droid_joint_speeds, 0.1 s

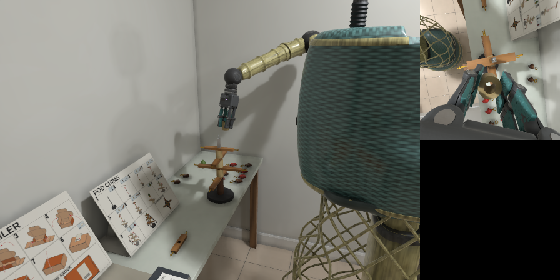R joints 128 68 42 126 99 58 -19, 592 -298 389, 9 25 -96, 93 -37 0, 33. Torso joints 812. Base. Camera 49 1016 803, 41 -85 -33, -91 -42 -4

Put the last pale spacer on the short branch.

[-0.17, -0.39, 0.08, -0.08, 0.02, -0.22, 0.24, 1.00, -0.001, 0.000, 0.000, 0.00]
